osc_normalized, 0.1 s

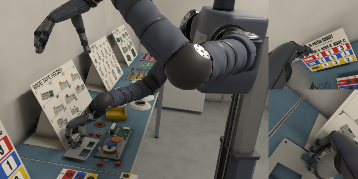R 549 -66 33, 0 0 -100, 95 -32 0, 7, tips 15 36 123, 23 58 125, 6 59 124, -10 41 57, -22 40 53. L 560 254 503, 0 0 -100, -100 0 0, 96, tips 15 12 123, 21 -106 124, 4 -106 125, -13 -107 122, -28 -104 102. Base. Camera 475 1068 699, -12 -93 -35, -99 10 7

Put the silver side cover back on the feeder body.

[-0.018, -0.006, 0.090, 0.000, 0.000, 0.007, 1.00, 0.000, 0.000, 0.000, 0.000, 0.000, 0.000, 0.000, 0.000, 0.000, 0.000, 0.000, 0.000, -0.002, 0.005, -0.011, 0.000, 0.000, 0.000, 0.000, 0.000, 0.000, -1.00, 0.000, 0.000, 0.000, 0.000, 0.000, 0.000, 0.000, 0.000, 0.000, 0.000, 0.000, 0.000, 0.000, 0.000, 0.000, 0.000, 0.000, 0.000]
